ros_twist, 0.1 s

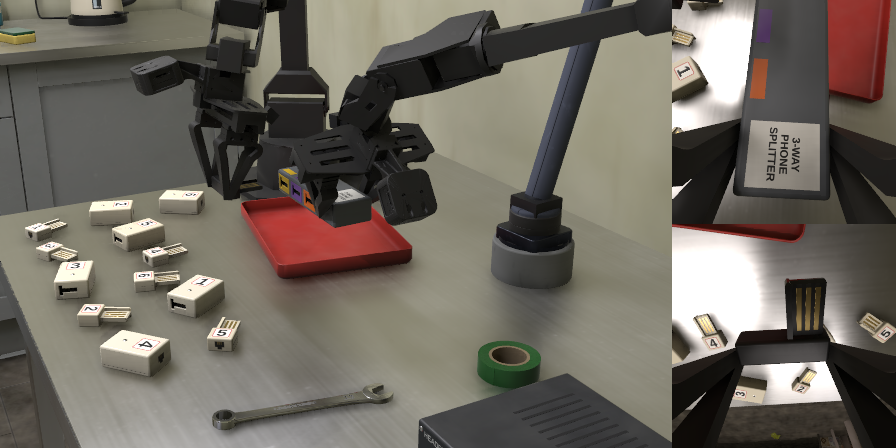R 337 -185 981, 19 -2 -98, 11 99 0, 53. L 248 -55 972, -6 -54 -84, -100 10 1, 47. Camera 765 736 1312, -51 -79 -36, -84 54 -1

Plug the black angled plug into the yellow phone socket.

right_twist: {linear: {x: -0.030, y: 0.008, z: -0.004}, angular: {x: 0.01, y: 0.11, z: -0.02}}
right_gripper: {position: 0.048}
left_twist: {linear: {x: 0.017, y: -0.002, z: 0.000}, angular: {x: 0.00, y: -0.10, z: -0.04}}
left_gripper: {position: 0.043}
